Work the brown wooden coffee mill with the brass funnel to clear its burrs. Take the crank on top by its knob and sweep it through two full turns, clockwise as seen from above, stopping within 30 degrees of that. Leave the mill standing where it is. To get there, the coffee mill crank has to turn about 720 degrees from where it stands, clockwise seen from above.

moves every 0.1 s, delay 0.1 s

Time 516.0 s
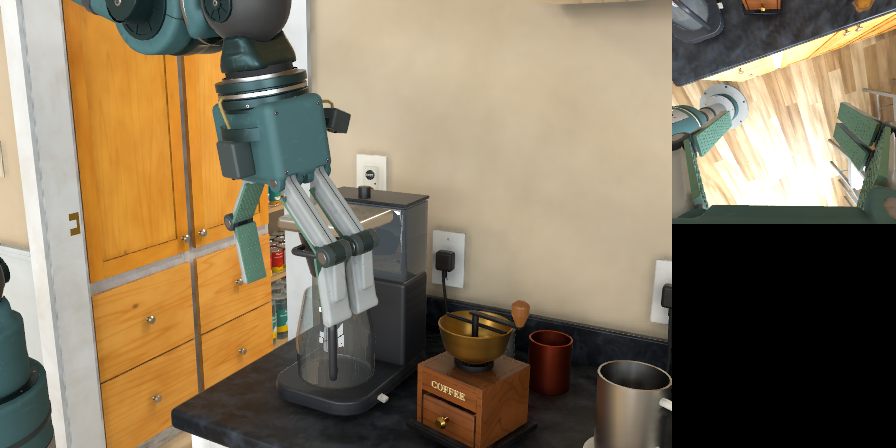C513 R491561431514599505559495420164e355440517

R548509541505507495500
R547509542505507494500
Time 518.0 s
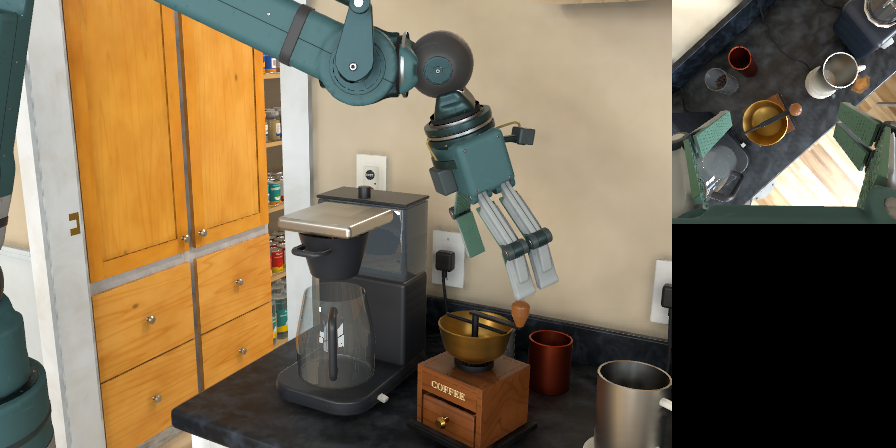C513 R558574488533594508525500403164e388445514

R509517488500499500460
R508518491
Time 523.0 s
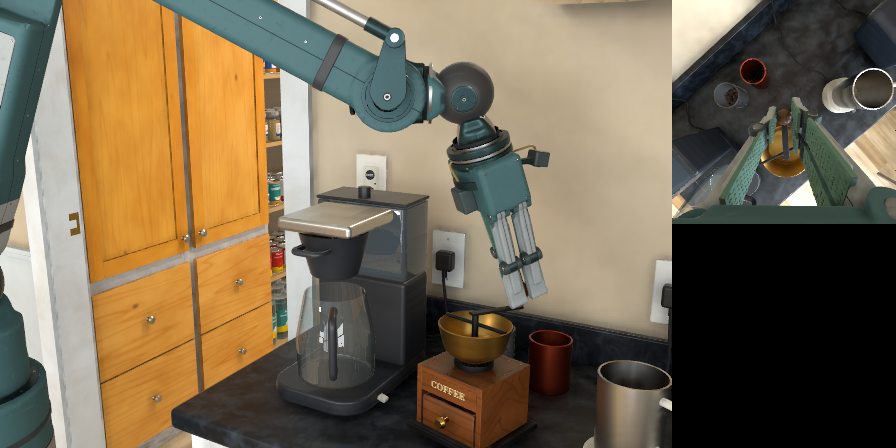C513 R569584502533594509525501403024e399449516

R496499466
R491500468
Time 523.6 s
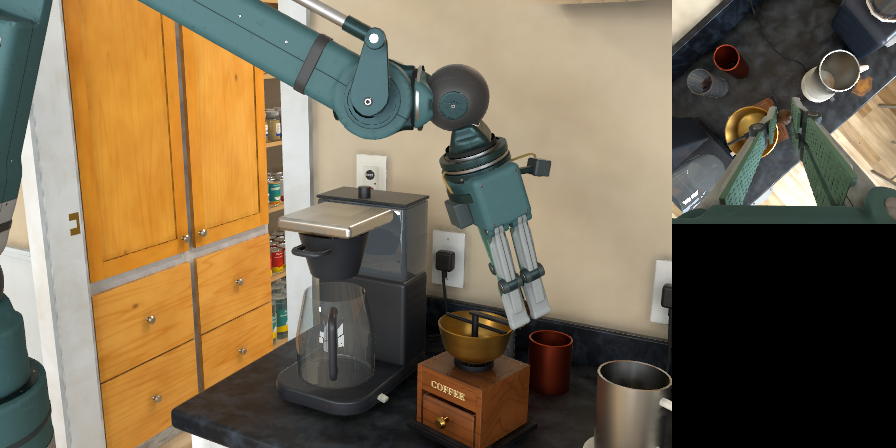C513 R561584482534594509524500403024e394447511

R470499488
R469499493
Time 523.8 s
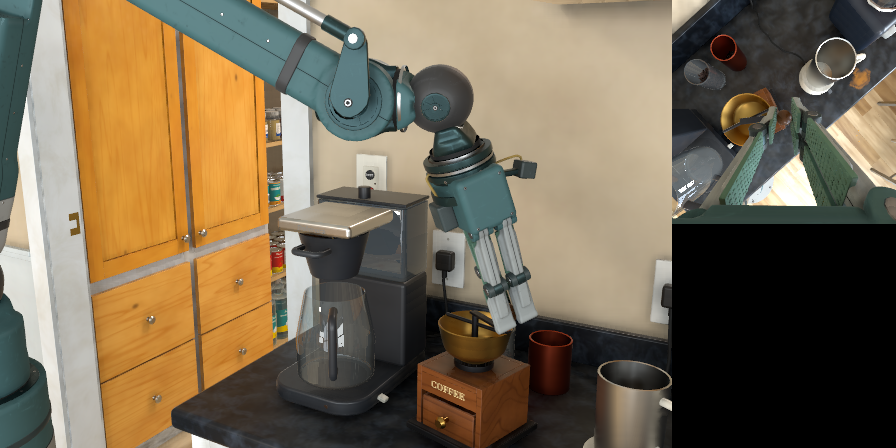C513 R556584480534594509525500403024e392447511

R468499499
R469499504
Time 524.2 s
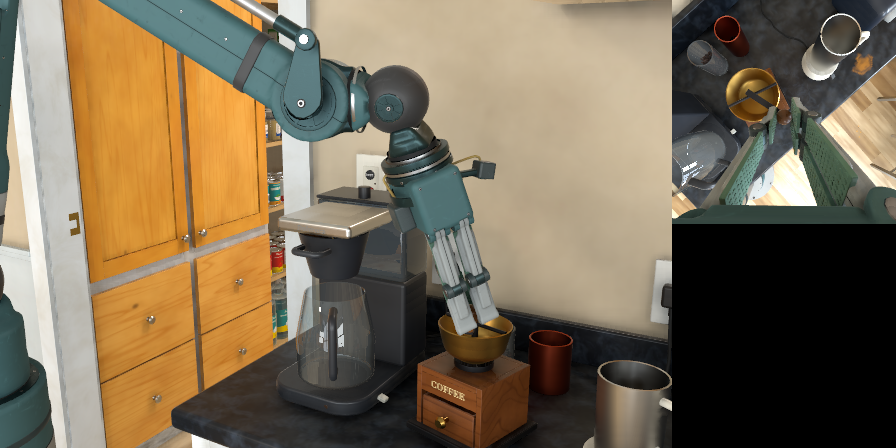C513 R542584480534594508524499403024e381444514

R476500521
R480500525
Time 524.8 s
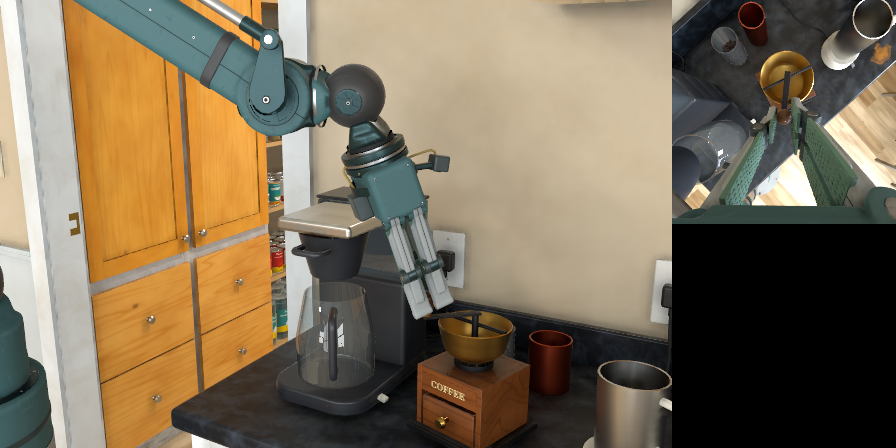C513 R531584498534594507524498403024e367441520

R507500531
R513499530
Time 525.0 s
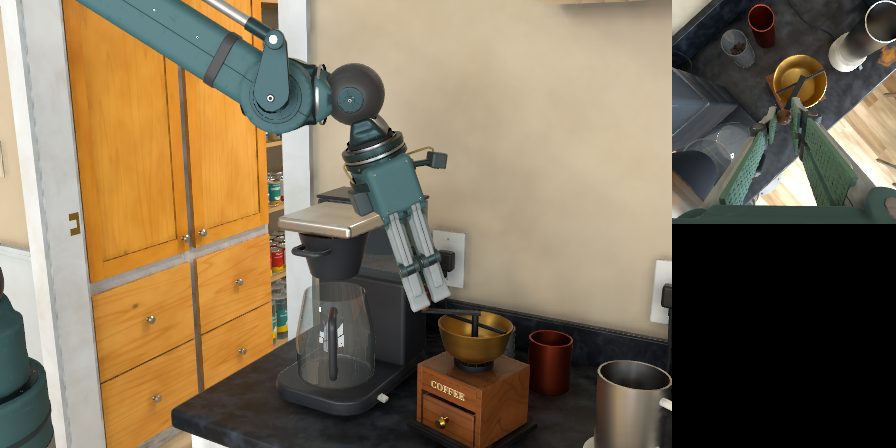C513 R532584503534594507524498403024e367441520

R518499527
R523500523
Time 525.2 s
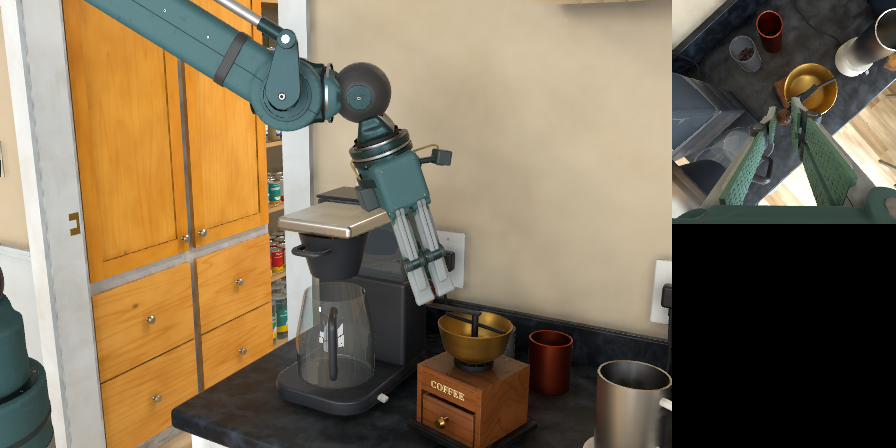C513 R535584510533594507524499403024e369441521

R526500518
R529500514
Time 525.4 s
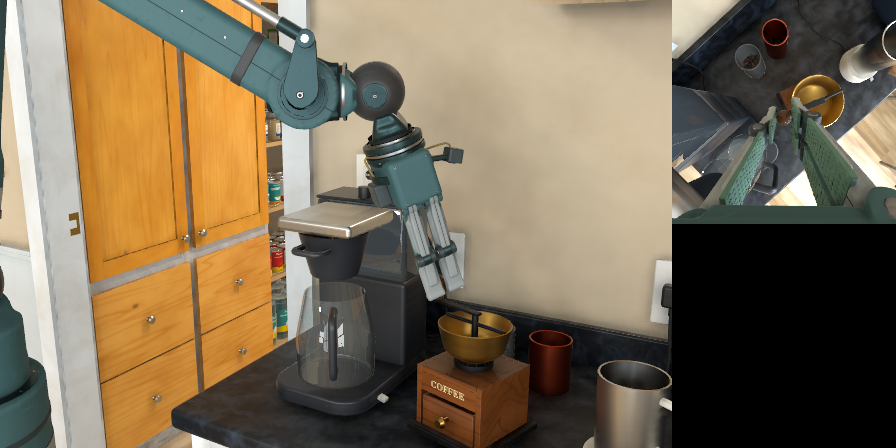C513 R542584515532594507524499403024e376442521

R531500507
R531499502
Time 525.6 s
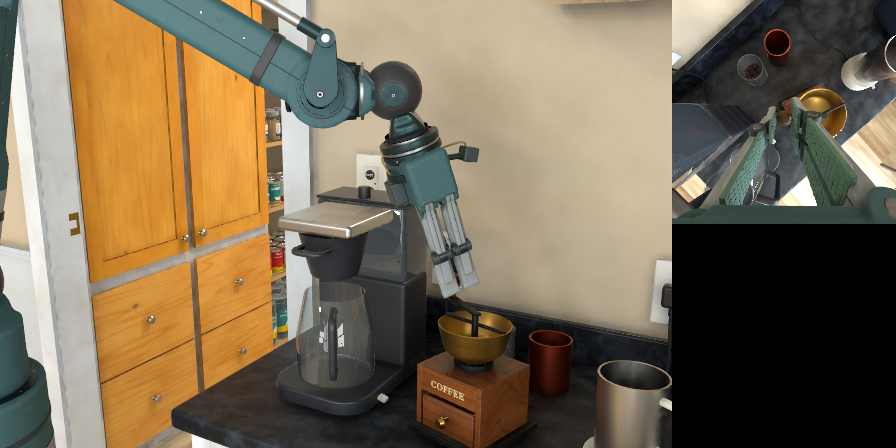C513 R547584517532594507524499403024e379443521

R531499495
R530499489
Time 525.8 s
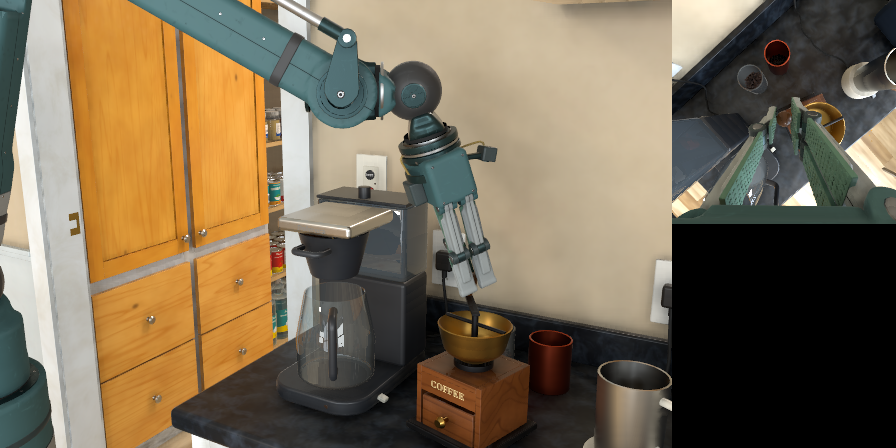C513 R554584517532594509525501403024e385444521

R528500483
R524500478
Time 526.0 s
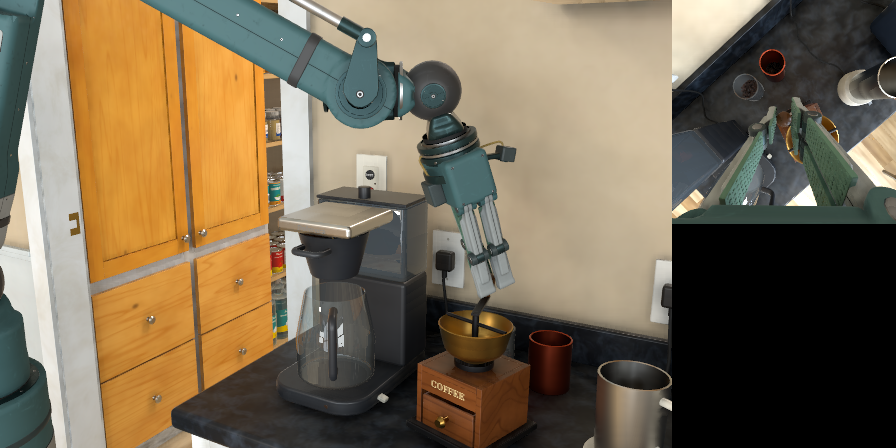C513 R560584514532594509525501403024e390446520

R519500473
R515499470
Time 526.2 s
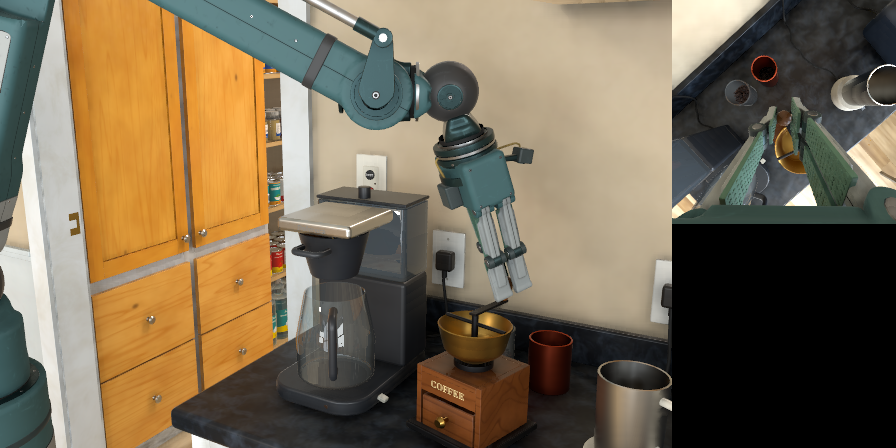C513 R565584509533594509525501403024e395447519

R510499468
R504499467
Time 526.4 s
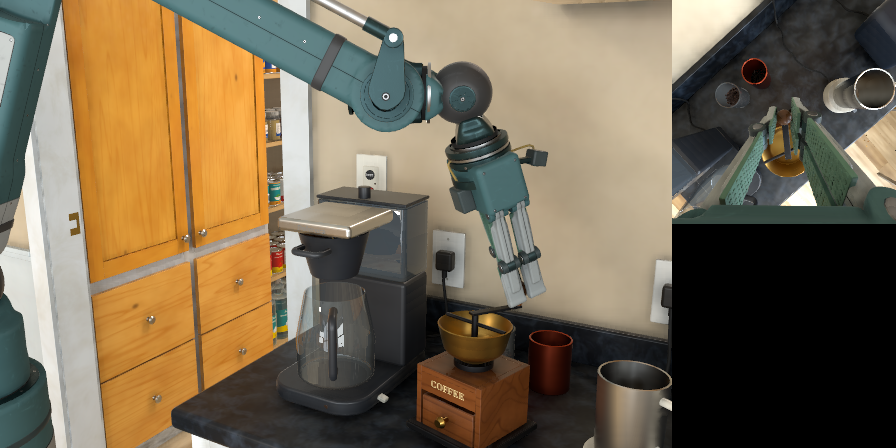C513 R568584503533594509525501403024e398449517

R498499467
R493499468
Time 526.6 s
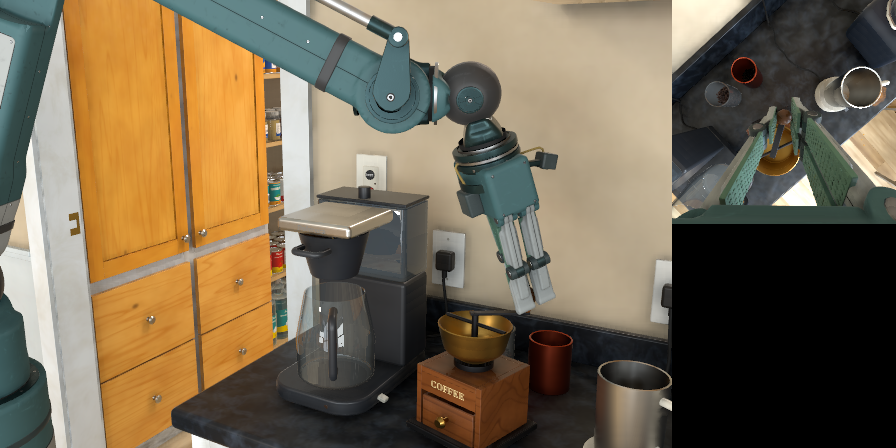C513 R569584496533594509525501403024e400449515

R488499472
R486500477
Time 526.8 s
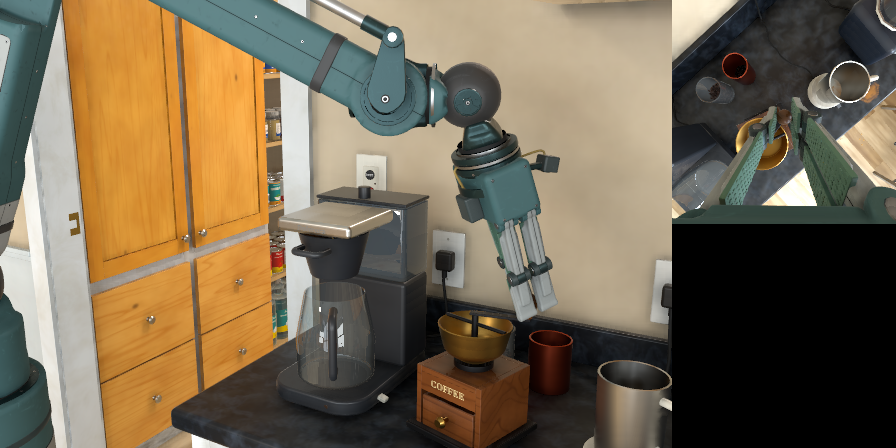C513 R567584489533594509525501403024e399449513

R487500484
R491500490
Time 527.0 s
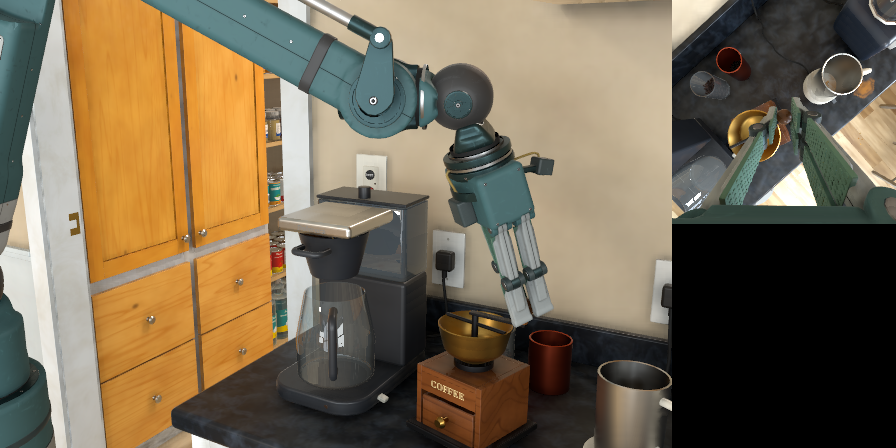C513 R563584484534594509525500403024e396448512

R495499496
hold
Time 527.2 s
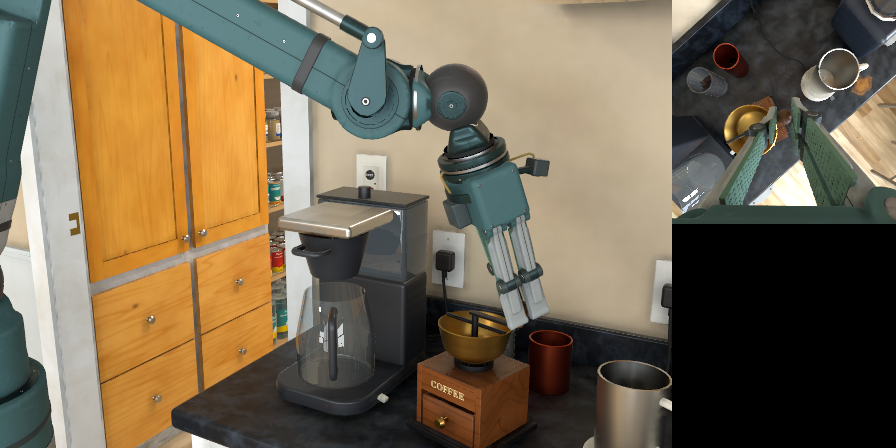C513 R562584483534594508525500403024e396448511

hold
hold
R499499500500499500540
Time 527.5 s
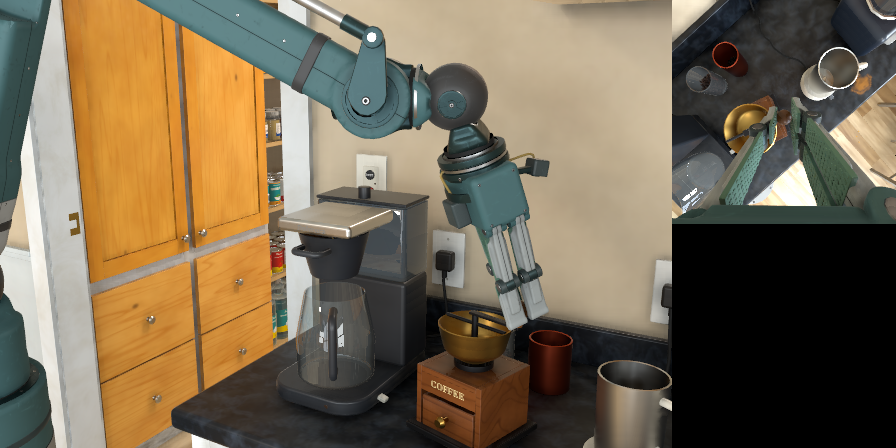C513 R562584483533594508525500403023e396448512

R499499500500500500540
R499499500500500500540
R500499500500499500540
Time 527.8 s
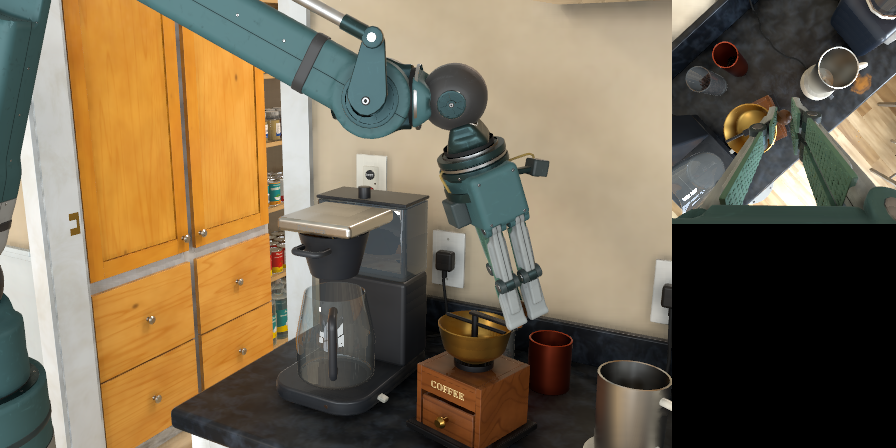C513 R562584483533594508524500403023e396448512

R500499500500499500540
R500500500500500500534
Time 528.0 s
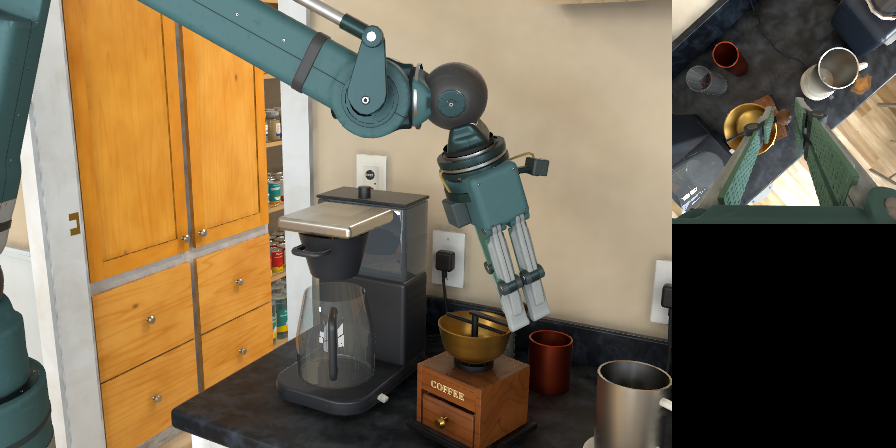C513 R562584483533594508525500403057e396448512

hold
hold
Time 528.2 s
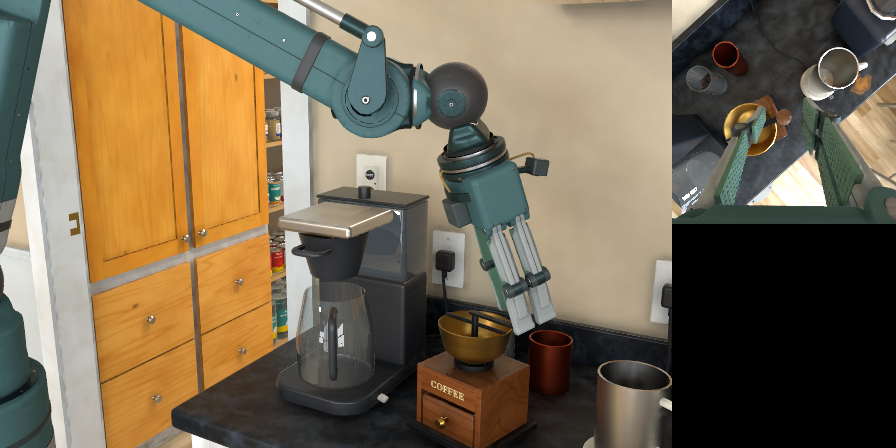C513 R562584483533594508525500403064e395448512

hold
hold
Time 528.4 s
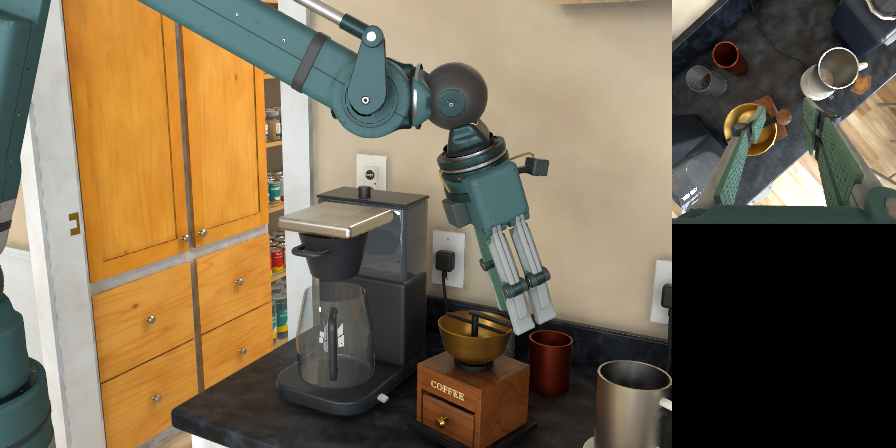C513 R562584483533594508525500403069e395448512

hold
hold
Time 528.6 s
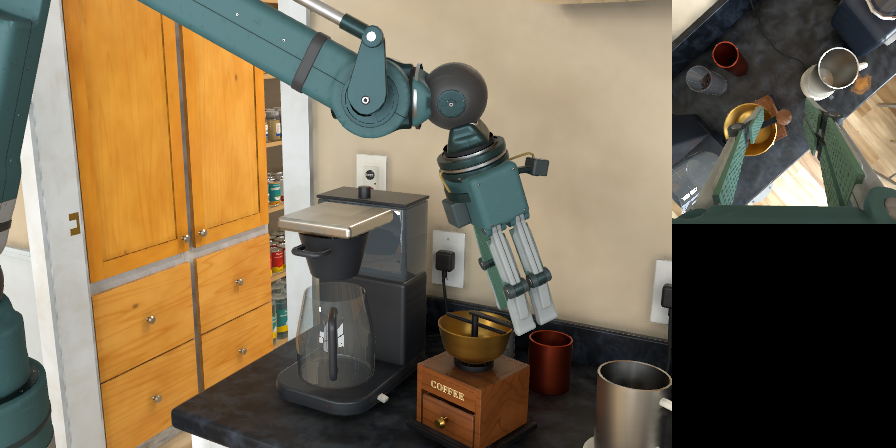C513 R562584483533594508525500403070e395448512

R498496500
R495488499
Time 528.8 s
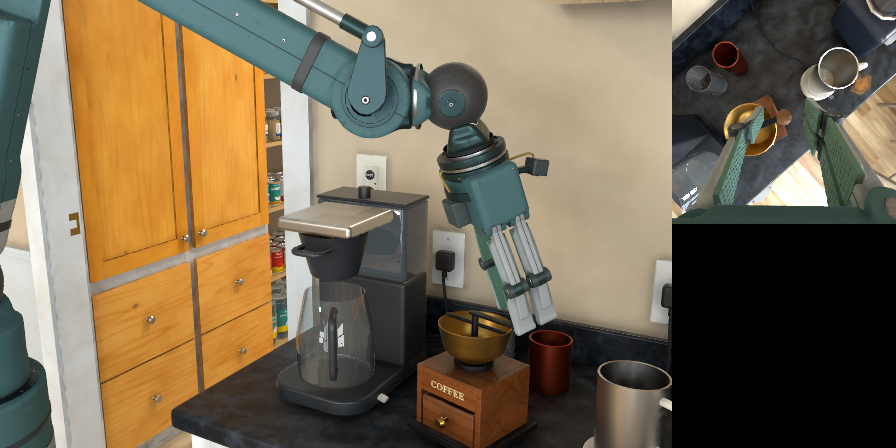C513 R562583483533594508525500403070e395448512

R490478495
R484472490
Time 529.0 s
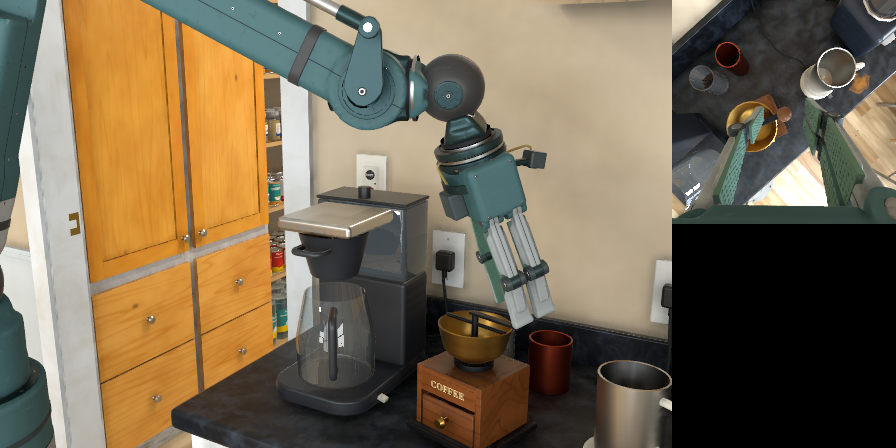C513 R560580483533594508525500403070e394447512

R477474483
R472481476
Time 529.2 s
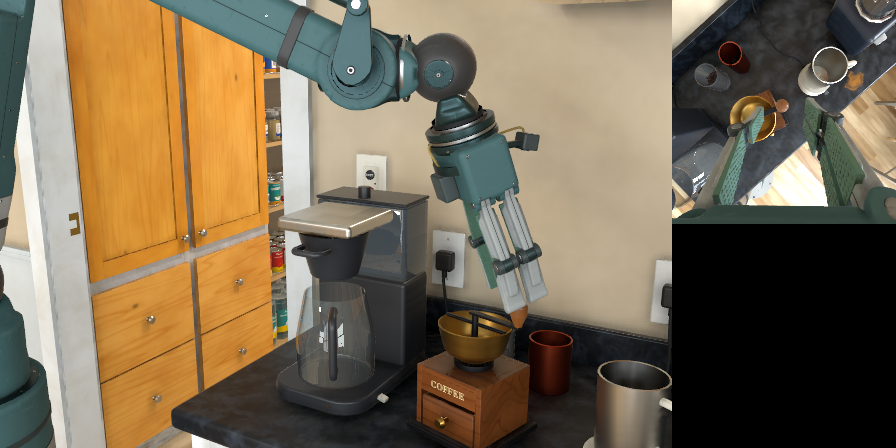C513 R556573480533594508525500403070e389446513

R471489472
R471495470
